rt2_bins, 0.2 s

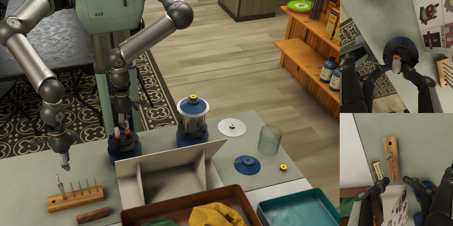R 644 -282 210, -1 -1 -100, -100 4 1, 29, tips 0 -24 145, 23 102 129, 0 22 147, -23 98 133. L 468 -34 196, -3 0 -100, 88 -47 -3, 17, tips 0 18 145, 23 -91 138, 0 -17 146, -23 -91 138. Base. Camera 1596 -135 1146, -75 20 -63, 27 96 -2

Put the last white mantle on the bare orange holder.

0 128 128 128 128 128 128 196 128 128 128 128 128 128 128 128 128 128 128 128 128 128 124 128 128 128 250 128 128 128 128 128 128 128 128 128 128 128 128 128 128 128
